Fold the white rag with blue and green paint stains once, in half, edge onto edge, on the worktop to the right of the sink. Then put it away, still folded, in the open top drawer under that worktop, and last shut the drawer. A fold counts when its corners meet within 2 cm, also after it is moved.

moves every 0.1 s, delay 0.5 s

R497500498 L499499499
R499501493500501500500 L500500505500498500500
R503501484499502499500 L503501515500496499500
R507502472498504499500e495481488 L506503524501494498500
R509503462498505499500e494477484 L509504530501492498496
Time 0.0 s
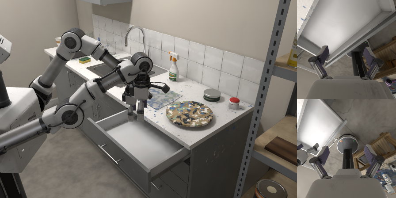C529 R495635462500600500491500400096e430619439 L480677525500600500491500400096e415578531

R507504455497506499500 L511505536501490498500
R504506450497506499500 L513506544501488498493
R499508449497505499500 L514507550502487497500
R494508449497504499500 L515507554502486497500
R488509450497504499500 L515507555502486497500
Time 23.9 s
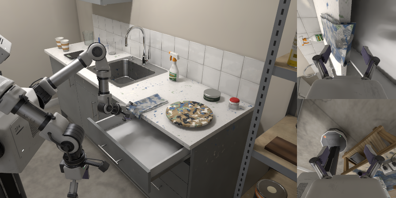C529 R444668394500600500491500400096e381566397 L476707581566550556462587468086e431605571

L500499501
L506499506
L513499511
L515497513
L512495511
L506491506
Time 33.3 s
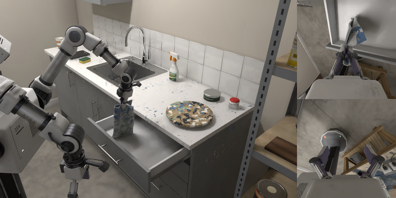C529 R445668394500600500491500400096e381566397 L466680554480595525560532427004e414578550

L522536471501500501500
L520538474502500501500
L519540475502499501500
L518541476502499501500
L518541477503500502500
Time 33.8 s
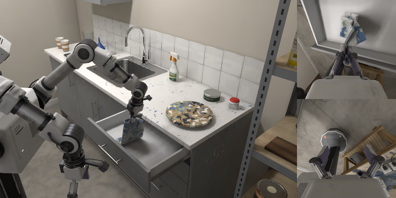C529 R444668394500600500491500400096e381566397 L480693537479594526560533427004e428590530

L517539479504500503500
L513533482504500503500
L509525487503500502500
L504514493
hold
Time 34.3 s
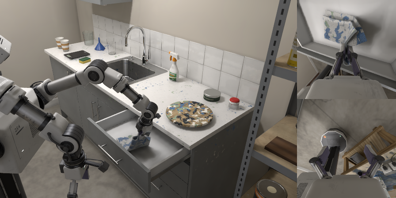C529 R444668394500600500491500400096e381566397 L491712523476592529559538429004e440611518

hold
hold
hold
hold
L499499501501500500500
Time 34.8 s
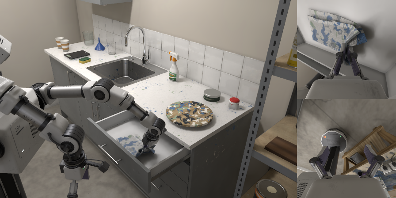C529 R444668394500600500491500400096e381566397 L496725516472590534557544431004e446633513

L500499502
hold
L499500502
hold
hold
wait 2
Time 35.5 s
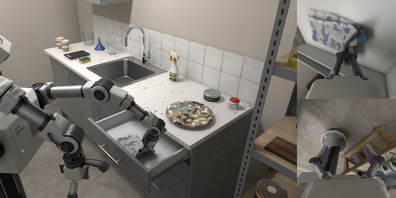C529 R444668394500600500491500400096e381566397 L497725516472590534557544431004e446633512

hold
L503508495499500499500
L506517490498500498500
L506521491498500499500
L503518495
L500511499499500499500
L499504500
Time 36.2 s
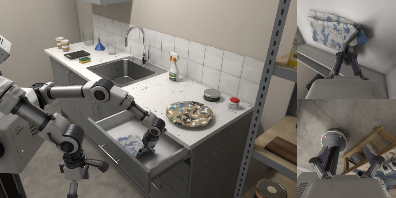C529 R444668394500600500491500400096e381566397 L497726517473590534557544431004e447633513

hold
hold
hold
hold
L498499501500500500524
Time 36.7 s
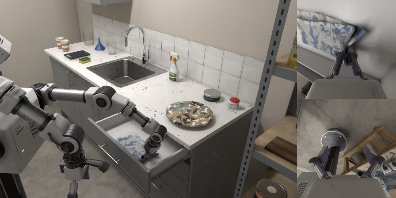C529 R444668394500600500491500400096e381566397 L499734513474591532558541429004e448643512

hold
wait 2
L500492499
L502478497
L499464499498500498503
L488457507494500495500
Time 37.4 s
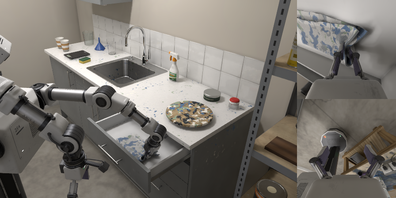C529 R444668394500600500491500400096e381566397 L499734513474591532558541429023e448642512

L476457517489500492506
L466462526486500489500
L462469529485499488500
L463474528485499489500
L469479524487500491503
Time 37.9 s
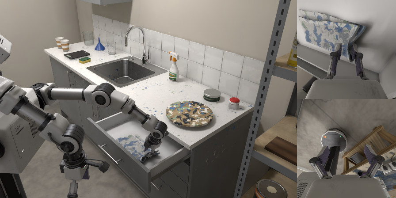C529 R444668394499600500491500400096e381566397 L500727513475592531558540429029e447636512

L477485518491500493500
L486490511495500496500
L493495505
L497498501499500500500
L499500500
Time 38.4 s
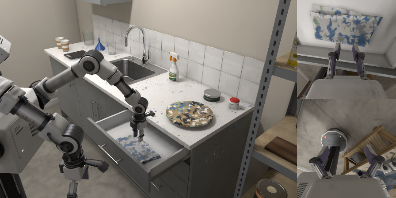C529 R444668394500600500491500400096e381566397 L485709524493599510563512423035e434598524

hold
L499500502500502500500
L499504509500512500500
L500510517500525500497
L501515523500534500500
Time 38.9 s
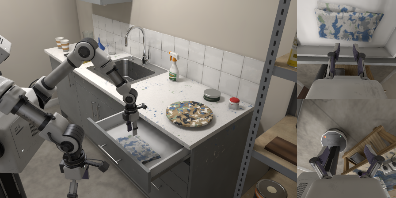C529 R444668394500600500491500400096e381566397 L478705529500600500563500423038e428590534

L501516525501536500500
L501516525501537500500
L501515525501538500500
L501515524501538499500
L500516524500537499497
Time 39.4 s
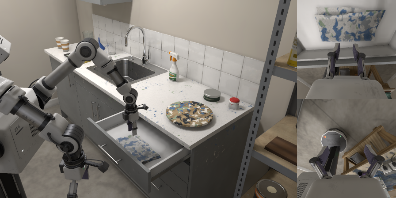C529 R444668394500600500491500400096e381566397 L478707532500600500550500413038e429591538

L500516524500537500500
L501515525501537500500
L501516524501536499500
L500516521501532499500
L500516515501523500500
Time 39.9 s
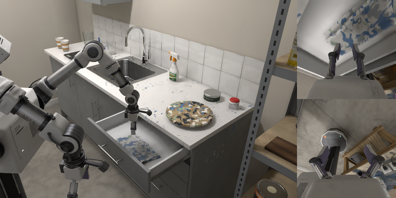C529 R444668394500600500491500400096e381566397 L479715545500600500486500401035e433597551

L500515508501513500500
L499515503501506500500
L499515500
L499515499
L499514499500500499491
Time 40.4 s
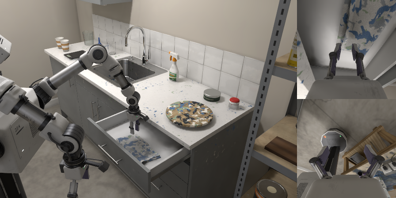C529 R444668394500600500491500400096e381566397 L480724557500600499431500428032e434605562

L498509499
L496503498500500500483
L495499497
L495499497500499500494
L496499497
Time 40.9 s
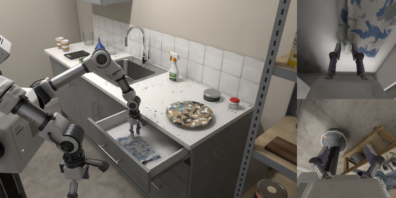C529 R444668394500600500491500400096e381566397 L480732559500600500423500437032e438611563

L496499497500500499495
L496499497500500500495
L495499497500500500500
hold
hold
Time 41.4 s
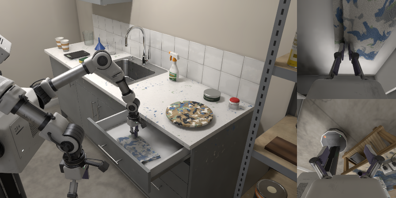C529 R444668394500600500491500400096e381566397 L479735558500600500423500437009e439613562

hold
hold
hold
L498500499
hold
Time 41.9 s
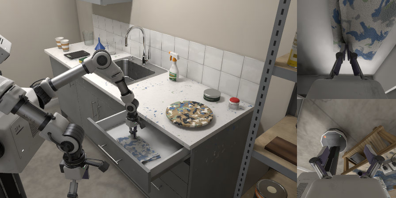C529 R444668394500600500491500400096e381566397 L477735557500600500423500436004e438612562

hold
L499499500
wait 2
L500491500
L503483500
L508484500500502500500
L511493500500503500500
L510505501
L507512501500501500517
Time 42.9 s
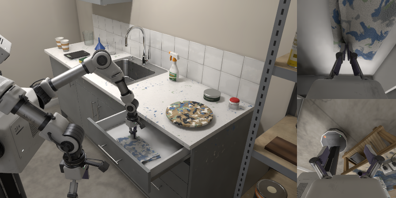C529 R444668394500600500491500400096e381566397 L477735556500600500423500436004e438612561

L502511500
L500504500500501499500
hold
L498496500500500499503
L498486500
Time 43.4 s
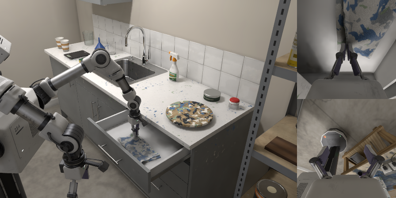C529 R444668394500600500491500400096e381566397 L482731557500600500421500439004e438611561

L499473500500500500507
L499458499
L499449499500500500504
L498449500
L499455500
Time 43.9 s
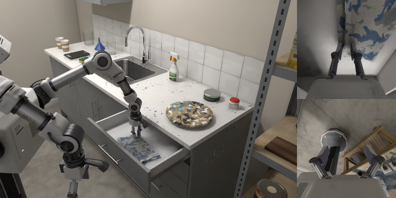C529 R444668394500600500491500400096e381566397 L482734557500600500421500439025e439613560

L499467500
L500477500
L499488500
L499495500500500501503
hold
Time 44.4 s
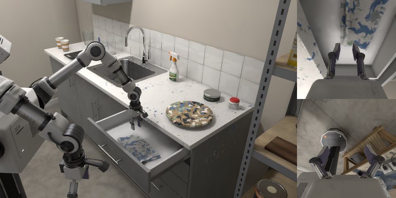C529 R444668394500600500491500400096e381566397 L482714557501600500421501439036e431599562

L499499500
hold
hold
hold
L491498492500492500500
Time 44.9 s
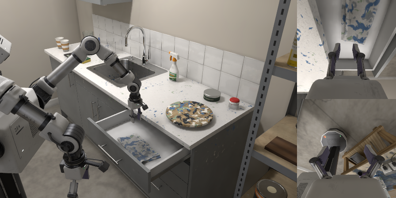C529 R444668394500600500491500400096e381566397 L482704557500600500420500439036e426593563

L481497483501483501500
L471496474501474502500
L464496469500469503500
L460495466500465504500
L458495464500462504500
L458495464500462504500
L458495463499461504500
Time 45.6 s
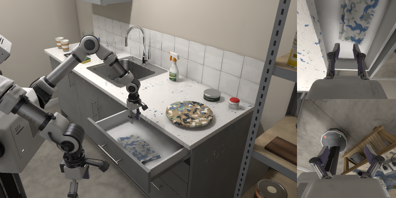C529 R444668394499600500491500400096e381566397 L479703554499600500428500431039e425591561

L458495464499461504500
L457496464499461505500
L457497464499462505500
L459501464499463504500
L465514470498469504500
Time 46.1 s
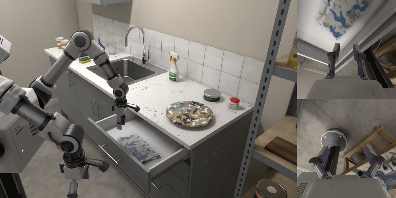C529 R444668394499600500491500400096e381566397 L460701537494600500480499402039e419582545

L473528477497477504500
L484540486496488505500
L492546493496495504500
L495547497496499503500
L497543500497500502500
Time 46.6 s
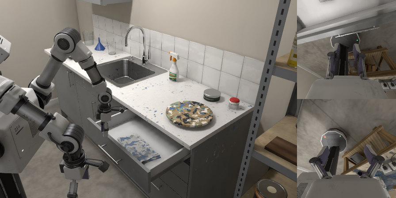C529 R444668394499600500491500400096e381566397 L440700518490599495545500411039e410576519

L503532505
L510521510
L517512515500500499500
L522507519501500498500
L529503525503500496500
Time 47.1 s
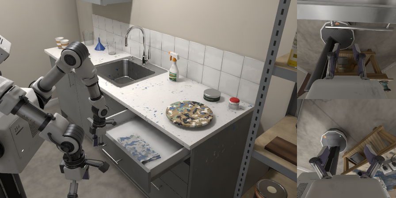C529 R445668394500600500491500400096e381566397 L432720511485598488564501423039e423590509

L537503530504500495500
L541502533505500494500
L541502534505500494500
L541501533505500494500
L540501533506500493500
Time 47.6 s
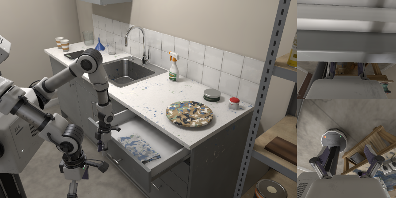C529 R444668394500600500491500400096e381566397 L438730516484598487563500423039e434599522

L540501533509501490500
L540501533511501488500
L540501532513500486500
L539501531513500484500
L537501530513500484500
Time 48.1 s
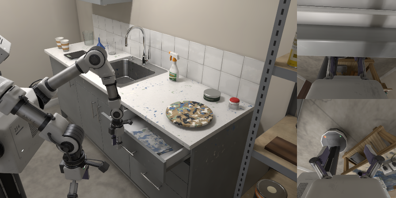C529 R444668394500600500491500400096e381566397 L457731532493600494564500423039e437602542

L536501528513500485500
L530500524510500488500
L523500518507500491500
L517499514505500494500
L514499511504500495500
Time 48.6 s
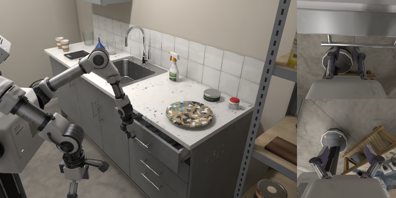C529 R444668394500600500491500400096e381566397 L476733549513599511563500423039e439607549

L509498507503500497500
hold
hold
L498499500
hold
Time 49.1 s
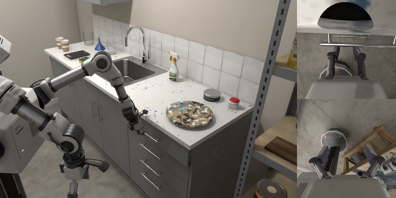C529 R444668394500600500491500400096e381566397 L490734560530592525564500423039e441612552

L495497497499500501504
L488492491498500502500
L480486484497500504511
L474482480495500506500
L472480479495500507505
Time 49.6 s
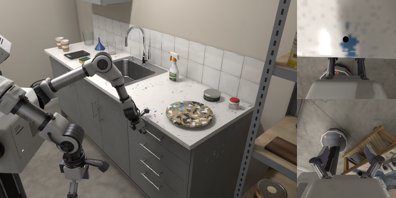C529 R444668394500600500491500400096e381566397 L493733562533591527564500423039e441613552

L474482480495500506500
L478486483496500505500
L483490488496500504500
L488493493497500503500
L493497497
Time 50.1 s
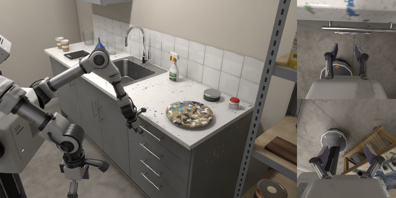C529 R444668394500600500491500400096e381566397 L485728555527594522563500423053e438606550

L497499499500500501503
L498500500
hold
hold
hold
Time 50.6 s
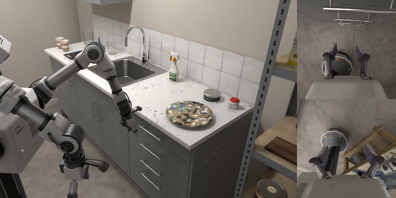C529 R444668394500600500491500400096e381566397 L477722549521596517563500423056e434598547

hold
hold
hold
hold
hold
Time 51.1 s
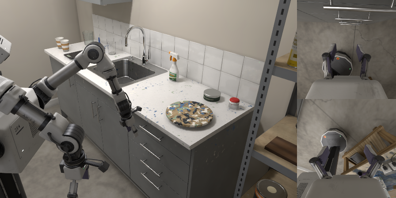C529 R444668394500600500491500400096e381566397 L477722548520597517563500423059e433598546

hold
hold
hold
hold
hold
